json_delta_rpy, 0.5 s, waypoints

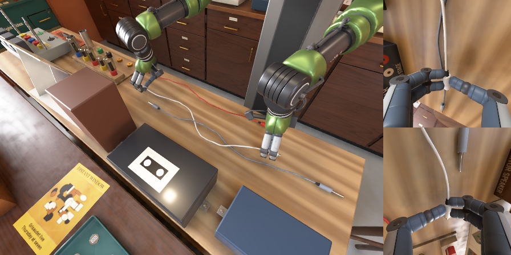R 467 -379 29, 29 -18 -94, 96 5 28, 4, tips 0 -10 126, 12 11 130, -12 11 130. L 465 157 30, 31 22 -93, -94 -6 -33, 6, tips 0 12 128, 12 -12 131, -12 -11 131. Base. Camera 791 149 500, -46 -41 -79, -60 80 -6

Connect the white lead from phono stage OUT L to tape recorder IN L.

{"right": {"position": {"x": 35.4, "y": 82.5, "z": 24.4}, "rotation": {"roll": -5.2, "pitch": -15.4, "yaw": 16.7}, "grip": 0.00, "thumb": {"thumb_x": 0.0, "thumb_y": 10.4, "thumb_z": -5.6}, "index": {"index_x": 0.0, "index_y": -11.2, "index_z": -7.1}, "middle": {"middle_x": 0.0, "middle_y": -11.8, "middle_z": -6.4}}, "left": {"position": {"x": 36.8, "y": 8.0, "z": 24.0}, "rotation": {"roll": 6.9, "pitch": -13.9, "yaw": -18.3}, "grip": 0.00, "thumb": {"thumb_x": 0.0, "thumb_y": -8.0, "thumb_z": -4.0}, "index": {"index_x": 0.0, "index_y": 8.7, "index_z": -4.4}, "middle": {"middle_x": 0.0, "middle_y": 8.0, "middle_z": -4.5}}, "base": {"forward": -0.1, "left": 0.0, "turn_left": 0.0}}
